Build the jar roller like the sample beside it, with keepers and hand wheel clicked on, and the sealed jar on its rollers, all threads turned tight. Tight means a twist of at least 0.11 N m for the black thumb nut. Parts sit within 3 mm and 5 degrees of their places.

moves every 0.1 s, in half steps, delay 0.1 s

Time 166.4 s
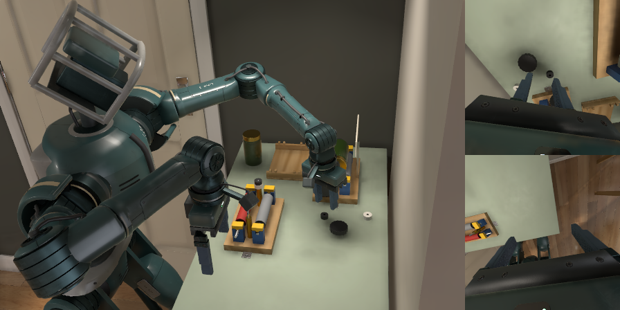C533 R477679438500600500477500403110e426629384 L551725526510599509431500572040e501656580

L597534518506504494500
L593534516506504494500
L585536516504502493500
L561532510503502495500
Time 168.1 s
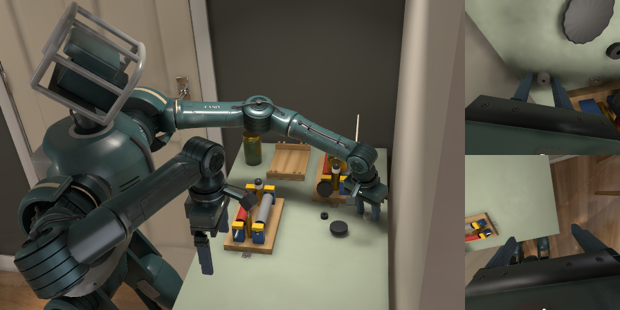C533 R477679438500600500477500403110e425630384 L576741532515598514433500574040e504671561

hold
L500500500500500500460
hold
hold
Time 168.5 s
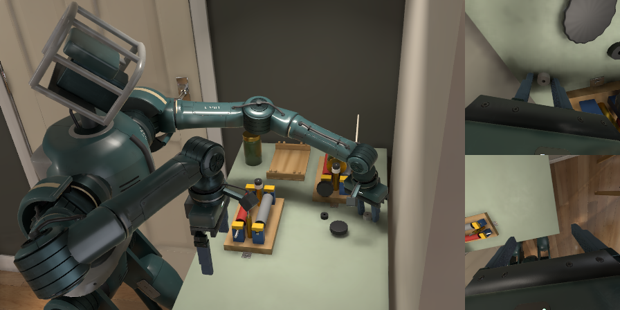C533 R477679438500600500477500403110e425630384 L576742532515598514433500574028e504671561

hold
hold
hold
L498498499
L496486498
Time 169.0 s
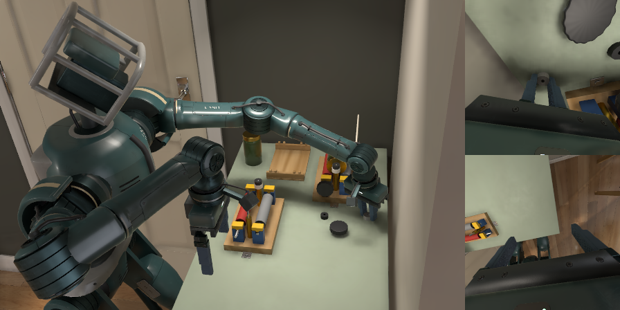C533 R477679438500600500477500403110e425630384 L576742532515598514433500574022e504671561

L491470500
L467456494e500456543
L441448487500498500500
L420454484
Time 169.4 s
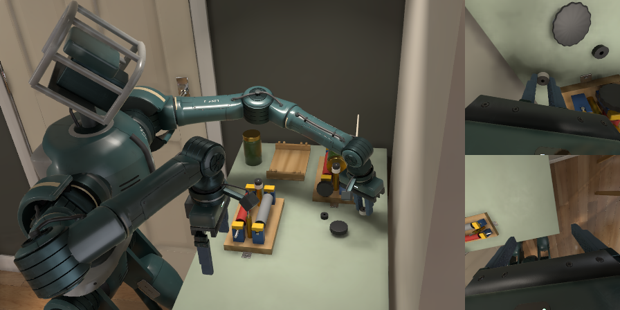C533 R477678438500600500477500403110e426629384 L571734530516598514433500574022e504665566

L409464483499498502500
L406468481499496502500e489466546
L404468480e487464536
L402468479501496503500
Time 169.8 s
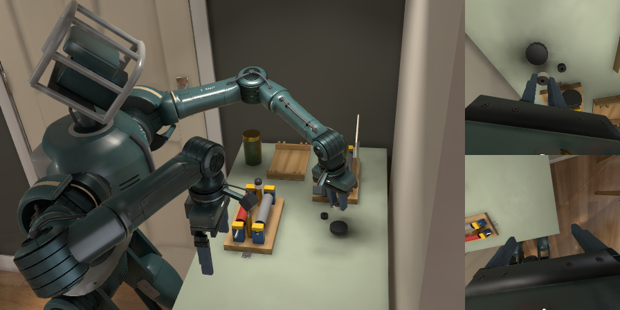C533 R477679438500600500477500403110e426629384 L549725526516598514431501573022e501654580

L402468479
L404468480
L404470480499496502500
L404470480e493472505
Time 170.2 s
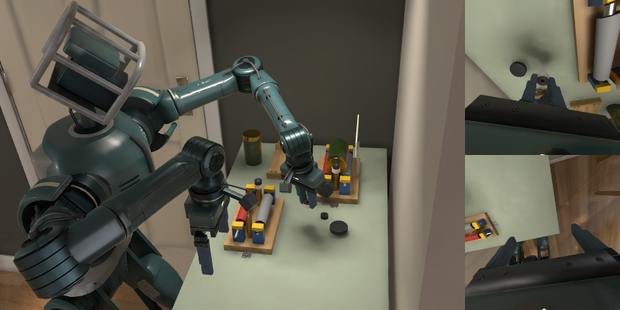C533 R477678438500600500477500403110e425629384 L528718522515598514430501571022e499649585

L404468480
L404468480502498501500
L405470478502496501500
L407476479
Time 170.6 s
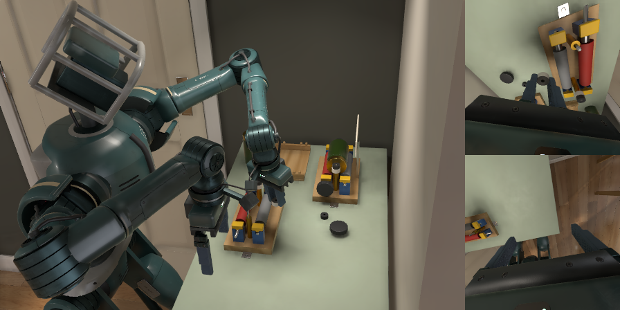C533 R477679438500600500477500403110e426629384 L507712517515598515428501570022e498644583

L415486481499498502500e500478475
L440502486499498502500
L467514494
L488514498
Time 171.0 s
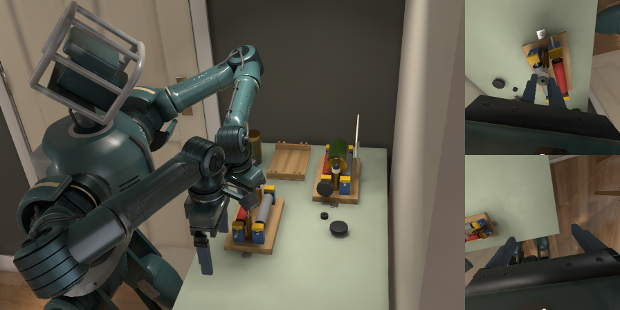C533 R477679438500600500477500403110e425629384 L493711515514598515428500569022e498641579

L496506498
hold
hold
hold
hold
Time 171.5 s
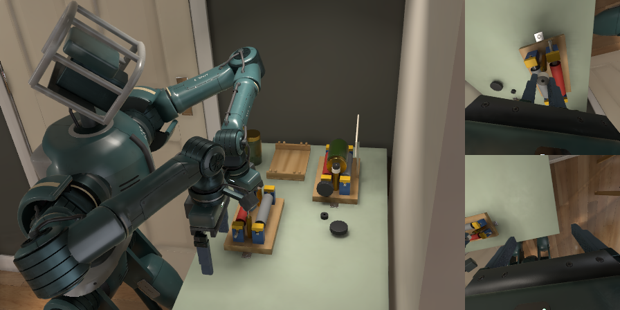C533 R477679438500600500477500403110e425629384 L493712514514598515428500569022e498642579

hold
L501506503
L503512504
L501512503
L502510501498500499500
L500510500
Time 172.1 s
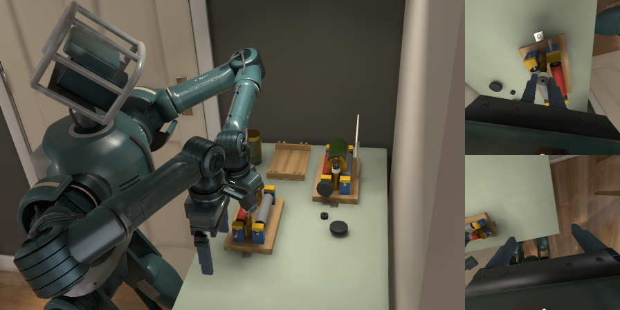C533 R477679438500600500477500403110e425629384 L493714515514598514428500569022e499643579

L500510500
L500512500
L500506500
L500502500
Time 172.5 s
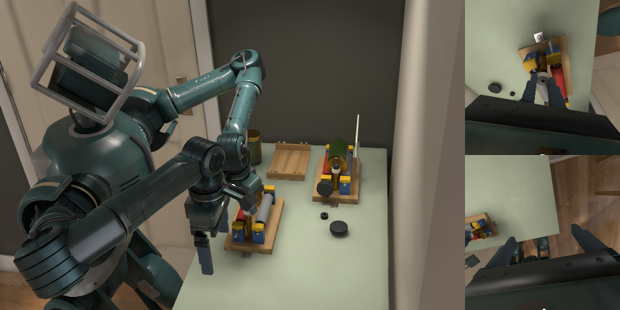C533 R477679438500600500477500403110e426629384 L493716515514598514428501569022e499644579

hold
hold
L500506500
L500510500
L500508500
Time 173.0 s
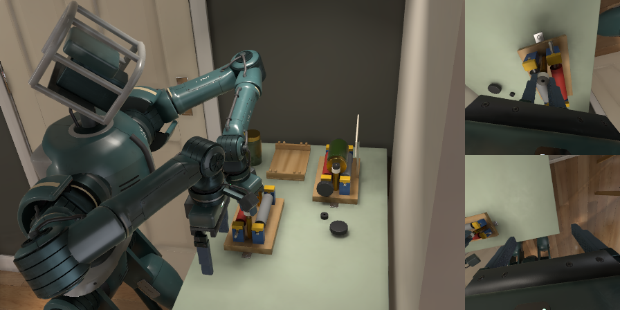C533 R477679438500600500477500403110e425629384 L493717515514598514428501569022e499644579

hold
L497504501
L497506501
L500512500
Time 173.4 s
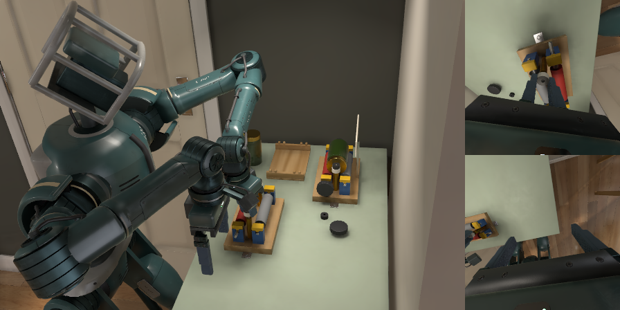C533 R477679438500600500477500403110e426629384 L493718515515598514428501569022e499645579

L503512499
L502510501
L500508500
hold
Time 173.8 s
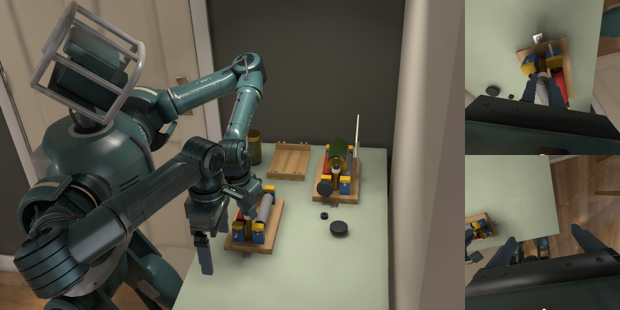C533 R477679438500600500477500403110e425629384 L493720515514598514428501569022e500646578

L500502500
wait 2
L500502500500500500511
hold
L500500500
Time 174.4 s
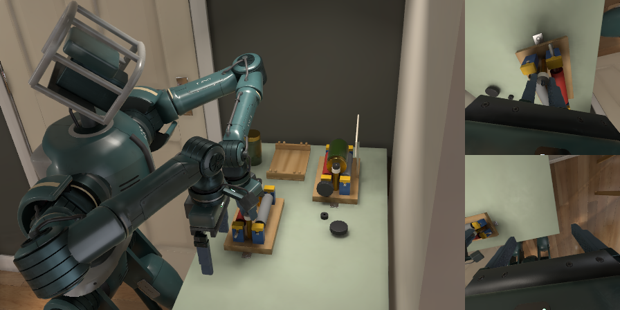C533 R477679438500600500477500403110e425629384 L493720515514598514427501569026e500646578

hold
L502490501
L502478501500498500500
L513464505499490502500
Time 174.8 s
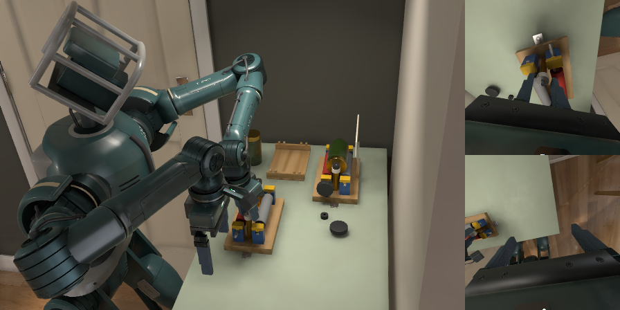C533 R477679438500600500477500403110e425629384 L493720515514598514428501569033e500646579

L535454512496476503500
L557468521495462504505
L572502530494450503500e490508535
L582530533494444503500e495520531
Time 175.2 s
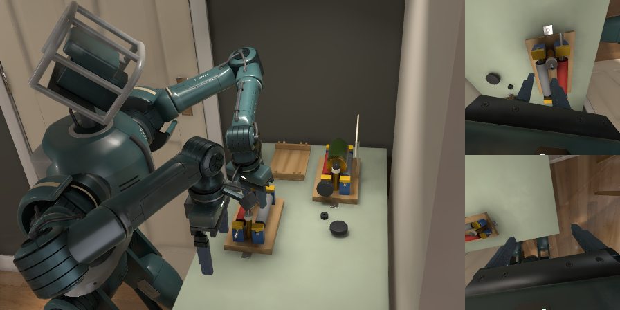C533 R477678438500600500477500403110e425629384 L500712518510599514417501556036e498644584

L585542532492442502500
L585546532490442501500
L585546532490442501500
L588546531491442500500
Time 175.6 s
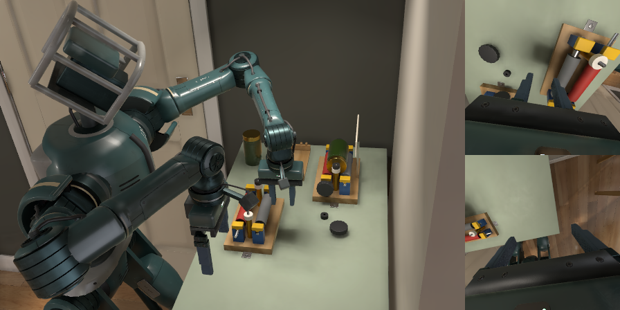C533 R477678438500600500477500403110e425629384 L518720525502599510401501515038e497650590

L588546531492442498500
L582546528490446497500e504522497
L571544525493454496500e504520493
L554538518496466495500
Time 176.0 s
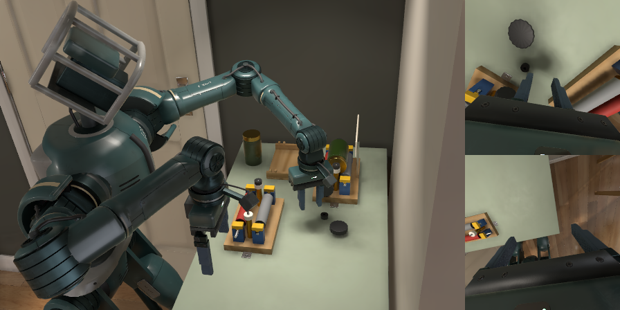C533 R477679438500600500477500403110e425630384 L539731533499600502405500468038e498658590

L533530511496478498500
L515520506498488499500
hold
hold
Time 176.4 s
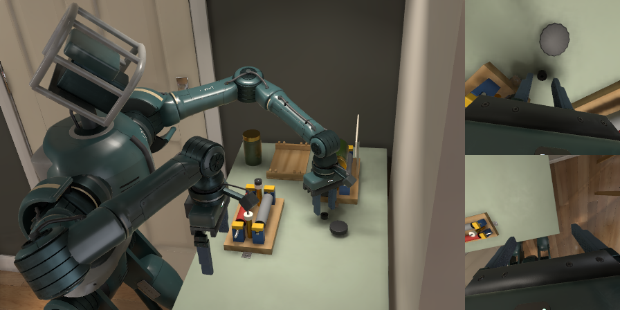C533 R477678438500600500477500403110e425630384 L545737535500600500411500454038e498661589

hold
hold
hold
L502508501
L502516501
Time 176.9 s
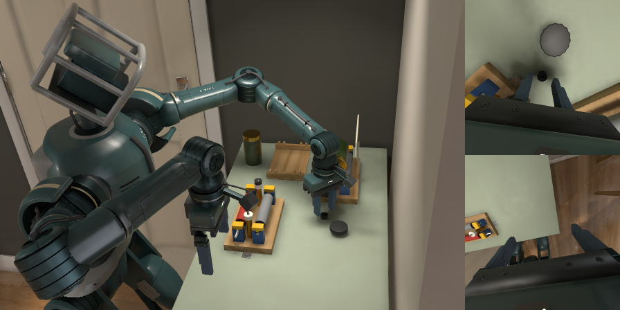C533 R477679438500600500477500403110e425630384 L545737535500600500411500454038e498661589

L500522500
L500520500
L500516500
L500510500500500500462
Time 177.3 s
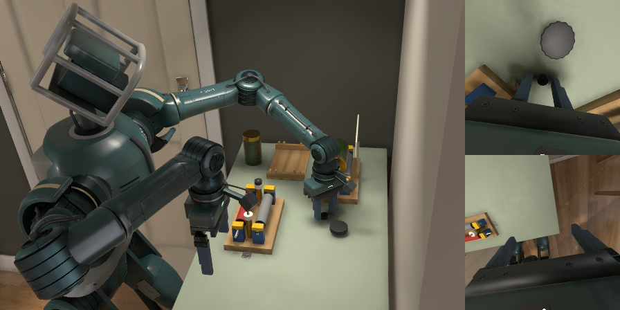C533 R477679438500600500477500403110e425630384 L545741535500600500411500454038e499663589

hold
hold
hold
hold
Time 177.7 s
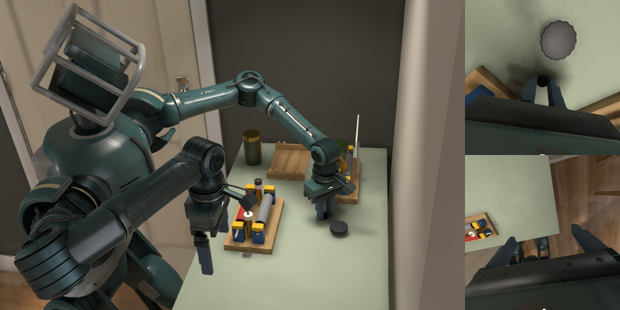C533 R477679438500600500477500403110e425630384 L545742535500600500411500454021e499663589

hold
L500498500
L498486499
L491470495500496500500
L473454490498484499500
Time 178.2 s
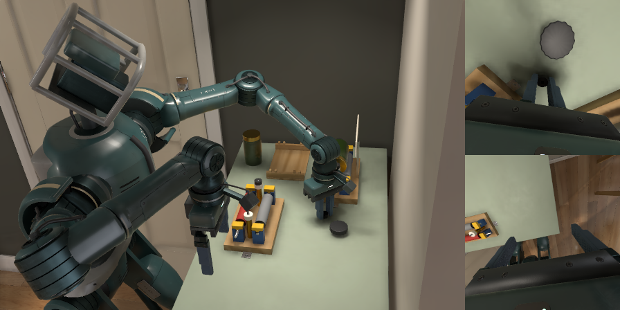C533 R477679438500600500477500403110e425630384 L545739534500600500412500453020e498662589

L452444483500472500500
L435444474500460500500e489460517
L421450469500452500500
L415454468502448501500
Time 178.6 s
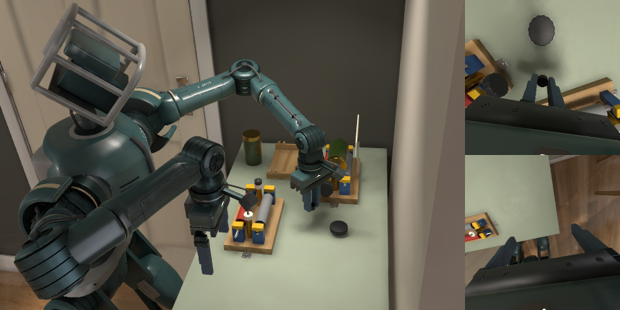C533 R477679438500600500477500403110e425630384 L531727529501600500428501431020e496654593

L413454467501446503500
L414454465499446502500
L414456465500446500500e496464491
L413456467500446500500
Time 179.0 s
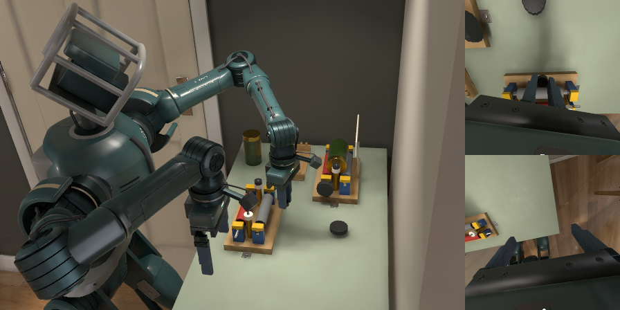C533 R477679438500600500477500403110e425630384 L515718523501600500456501410020e495650594

L413458467499448502500
L421468469499452502500
L433482473500458500500
L455502483500470500500
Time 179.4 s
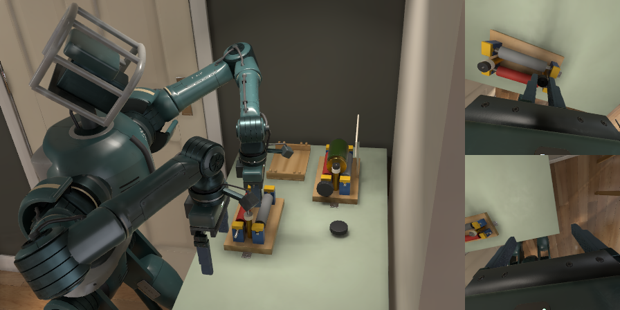C533 R477679438500600500477500403110e425630384 L497711516501600500492500400020e494642590

L476514489499484502500
L491514495
L498506499
hold
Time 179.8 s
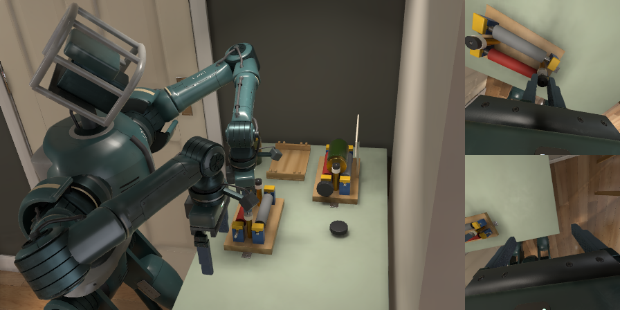C533 R477679438500600500477500403110e425630384 L492713514500600500503500400020e495642587

hold
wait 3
Re501492498 L502504501
L502510501
L502512501
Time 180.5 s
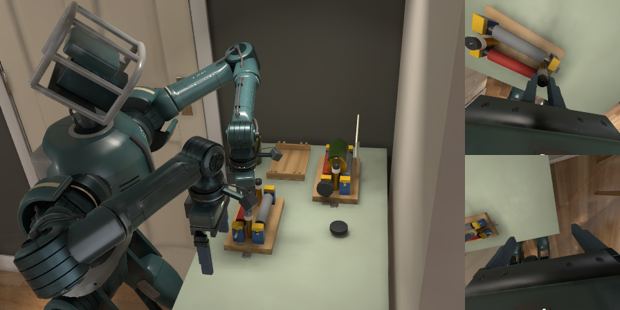C533 R477678438500600500477500403110e426629384 L492713514500600500502500400020e496641587

L500510500
L500508500
L500510500
L500514500
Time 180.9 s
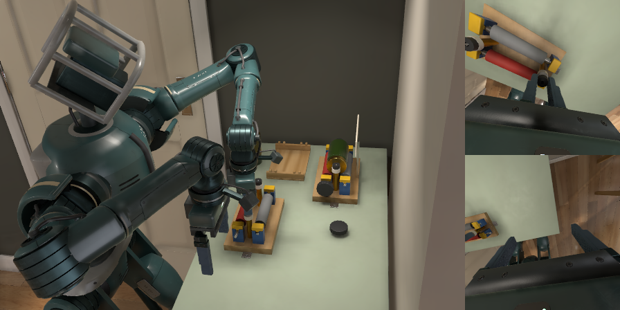C533 R477679438500600500477500403110e426629384 L492715514500600500502500400020e496642587

L500512500
hold
L502506501500498500500
hold
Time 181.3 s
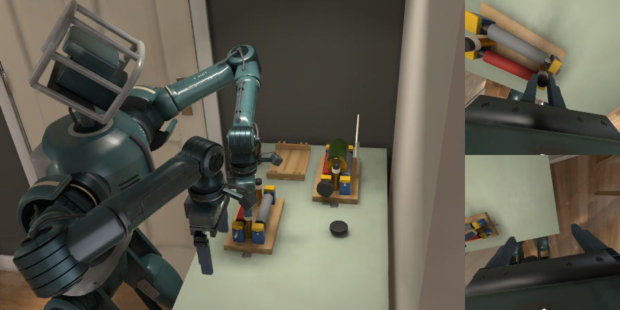C533 R477678438500600500477500403110e426629384 L492717514500600499503499400020e496643587

hold
L502506501500542500500
L502506501500586500500
L502506501500602500500e502506501
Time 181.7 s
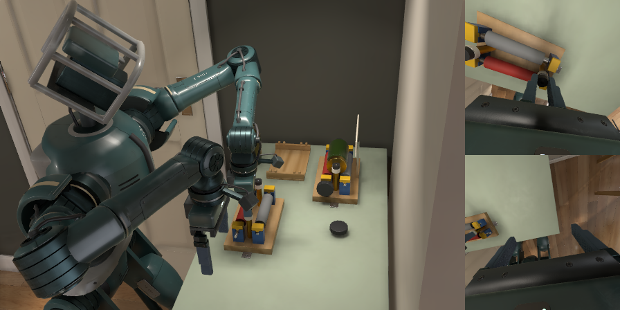C533 R477679438500600500477500403110e426629384 L492717514500600499472499404020e497645588

L502506501500604500500
L502506501500604500500
L502506501500604500500e502508501
L502506501500604500500
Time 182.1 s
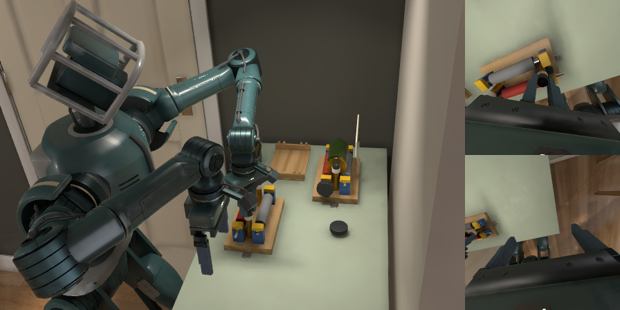C533 R477679438500600500477500403110e426629384 L492717514500600500419500442020e497646588

L502506501500602500500
L502506501498602499500e501508503
L502506501498604499500
L502506501500604500500
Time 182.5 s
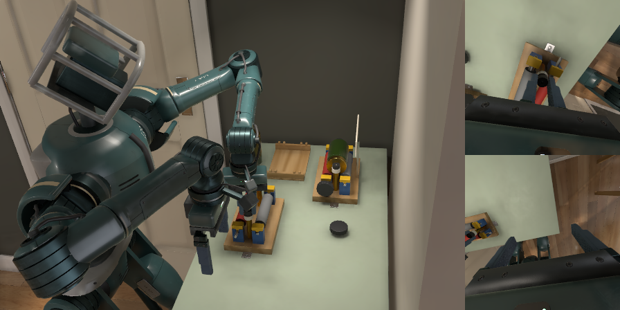C533 R477678438500600500477500403110e426629384 L492717514501600500403501524020e497647588

L502506501500604500500
L502504501499604502500e501506503
L502504501499604502500
L502504501500604500500
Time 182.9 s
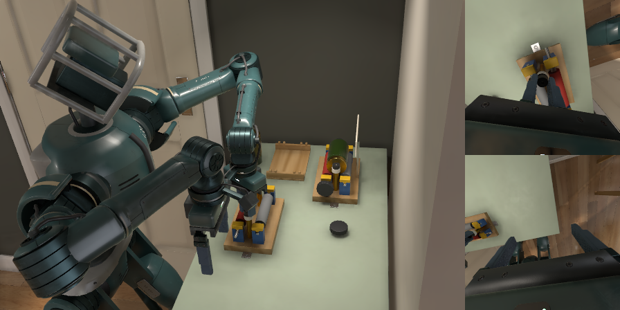C533 R477678438500600500477500403110e426629384 L492717514500600500439500580020e497649588

L504504502500604500500e501508503
L502504501499604502500
L502504501499602502500
L502504501500602500500e500502500
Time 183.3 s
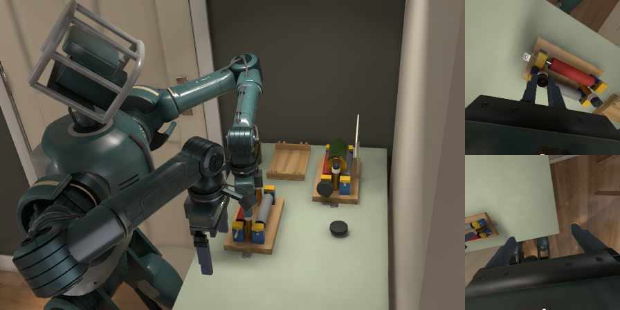C533 R477678438500600500477500403110e426629384 L492717514500600500521500598020e498651588

L502504501500604500500
L503504499499604502500
L503504499499604502500
L503504499500604500500e501504498
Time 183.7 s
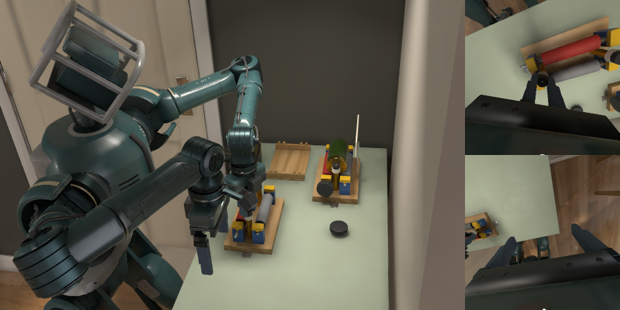C533 R477678438500600500477500403110e426629384 L492717514500600500577500563020e498651589

L503504499500596500500
L503504499499562502500
hold
hold
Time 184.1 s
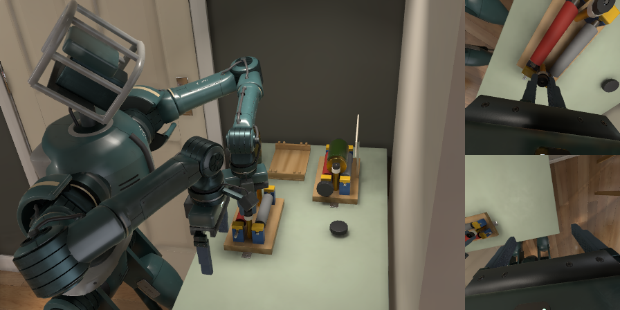C533 R477678438500600500477500403110e426629384 L492717514500600500599500513020e498652589

hold
L503504499500500500511
hold
hold
hold
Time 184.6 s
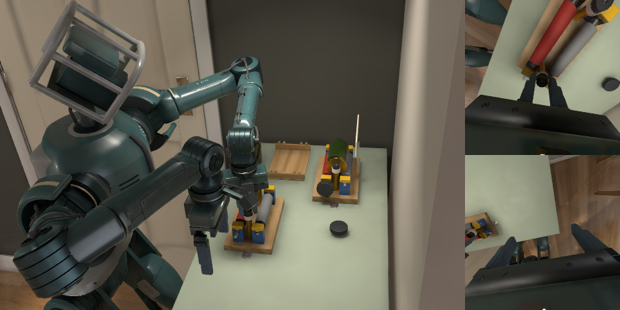C533 R477679438500600500477500403110e426629384 L493717514501600500599499513030e498652589

L499500502500476500500
L499500502500434500500e498490499
L500500500500404500500
L500500500500394500500
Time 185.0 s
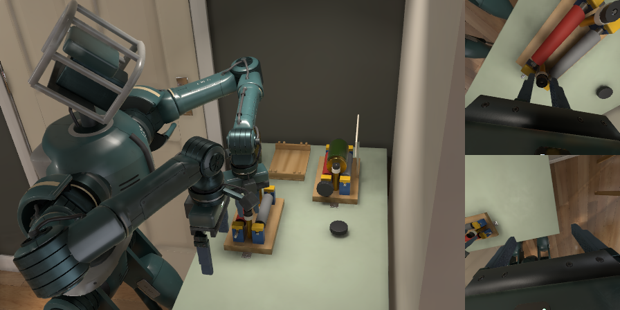C533 R477678438500600500477500403110e426629384 L493717514500600500594500535031e498652589

L500500500500394500500
L500500500500394500500e499492497
L498500499500392500500
L500500500500392500500
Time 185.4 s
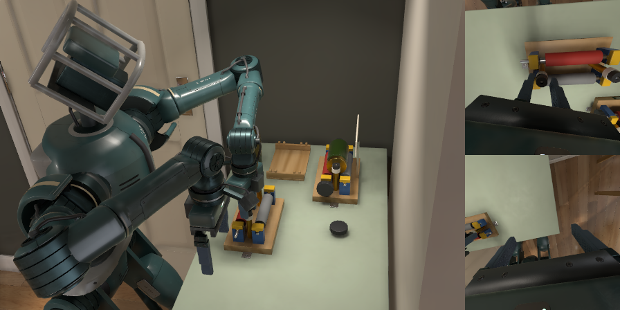C533 R477678438500600500477500403110e426629384 L493717514500600499531500595031e498650589

L500500500502394501500e500494496
L500500500502394501500
L500500500500392500500
L500500500501392498500e499492497
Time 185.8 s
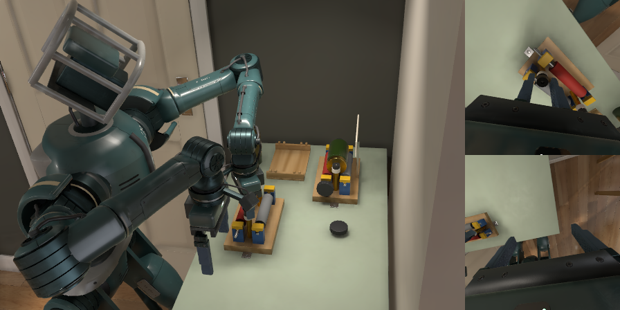C533 R477679438500600500477500403110e426629384 L492717514500600500463500593031e498650588

L500500500500394500500
L501500498500394500500e498486499
L500500500500392500500
L500498500500392500500
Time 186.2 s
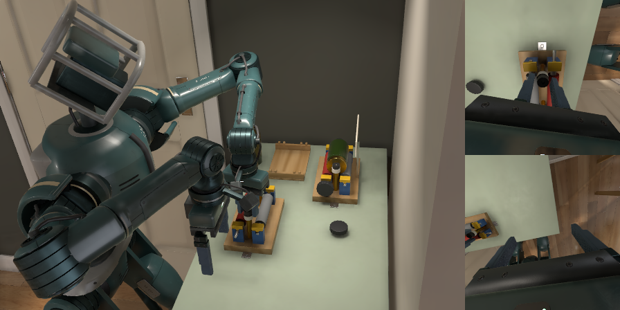C533 R477678438500600500477500403110e426629384 L493717514500600499407500537031e497648588

L500500500500392500500
L500500500502394501500e499490497
L500500500502394501500
L500500500500392500500
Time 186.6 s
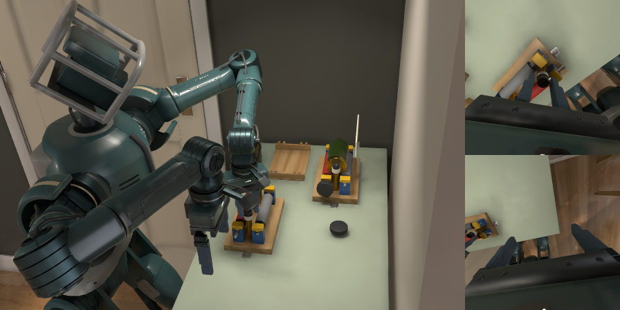C533 R477679438500600500477500403110e426629384 L492717514500600500409500459031e497646588

L500500500500392500500e498490499
L500500500500394500500
L500500500500394500500
L500500500500392500500e497490496
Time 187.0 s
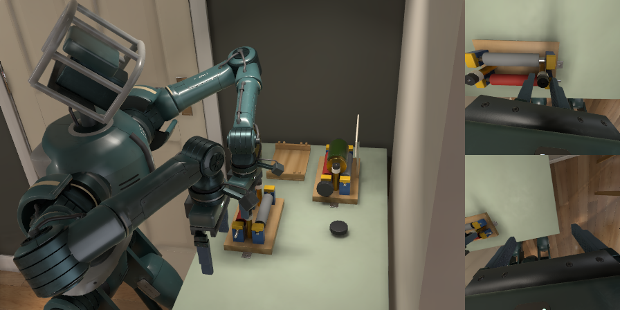C533 R477678438500600500477500403110e426629384 L493717514500600500466500406031e497644587

L500500500500392500500
L500500500502394501500
L500500500502394501500e498488495
L500500500501392498500
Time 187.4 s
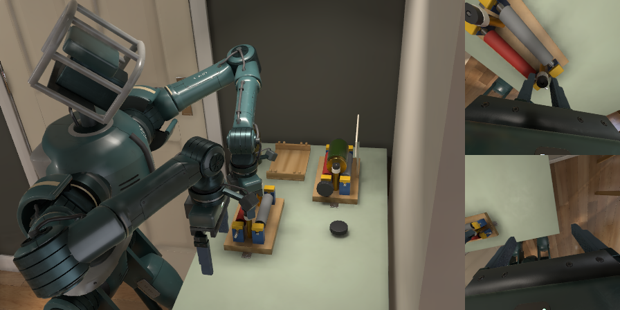C533 R477679438500600500477500403110e426629384 L492717514500600500545500410031e496643587

L500500500501408498500
L500500500500436500500
L500500500500464500500
L500500500500486500500
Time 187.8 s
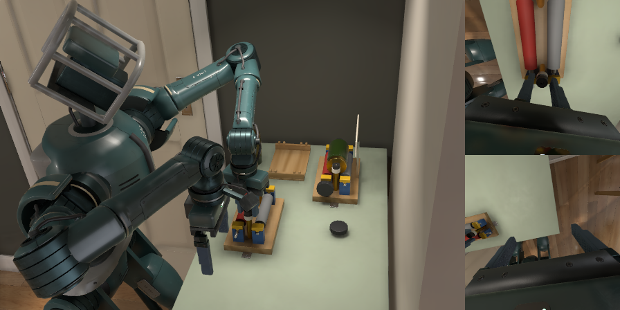C533 R477678438500600500477500403110e426629384 L492717514500600500590500457031e496641586

hold
hold
L500500500500500500484
hold
hold
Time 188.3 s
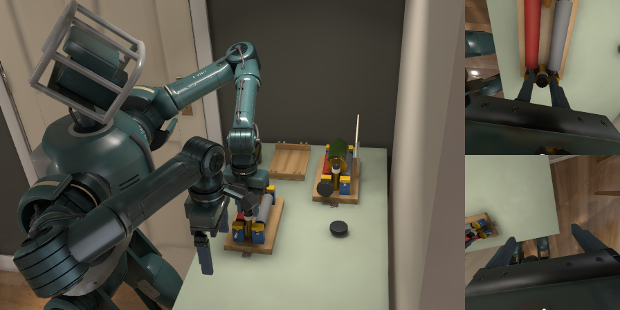C533 R477679438500600500477500403110e426629384 L492717514500600500593500463026e496641586

hold
hold
hold
L502500501500526500492
L502500501498570499500e499502502
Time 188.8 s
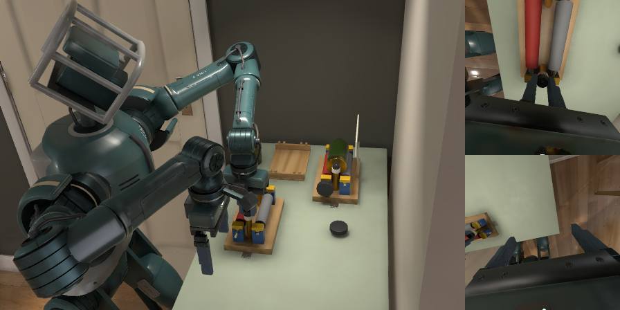C533 R477678438500600500477500403110e426629384 L492717514500600500593500463021e496641586

L502500501498598499500
L502500501500608500500
L500500500500610500500e502510501
L500500500500610500500
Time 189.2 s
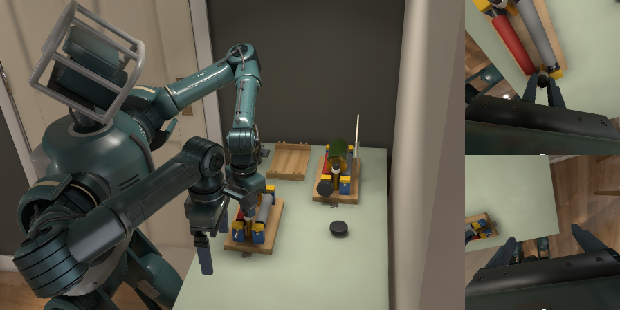C533 R477679438500600500477500403110e426629384 L492717514500600500552500414020e496643587

L500500500500610500500
L502500501499610502500e501506503
L502500501499610502500
L502500501500610500500
